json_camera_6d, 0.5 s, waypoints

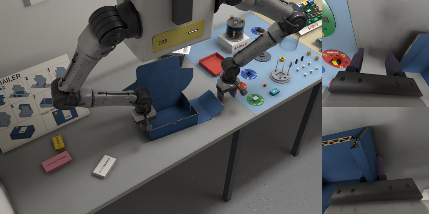R -74 86 1769, 2 71 70, -90 31 -29, 9. L 316 -55 1890, 2 71 70, -90 31 -30, 56. Base. Camera 2151, -2 -71 -70
{"right": {"position": [-0.074, 0.086, 1.769], "rotation": [0.427, 0.632, -0.647, -0.904, 0.311, -0.293], "gripper": 0.009}, "left": {"position": [0.316, -0.055, 1.890], "rotation": [0.432, 0.628, -0.647, -0.902, 0.313, -0.298], "gripper": 0.056}, "base": [0.000, 0.000, 0.000]}

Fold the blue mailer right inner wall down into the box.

{"right": {"position": [-0.074, 0.089, 1.771], "rotation": [0.431, 0.629, -0.647, -0.902, 0.310, -0.299], "gripper": 0.006}, "left": {"position": [0.288, -0.054, 1.874], "rotation": [0.423, 0.636, -0.646, -0.904, 0.246, -0.350], "gripper": 0.056}, "base": [0.000, 0.000, 0.000]}
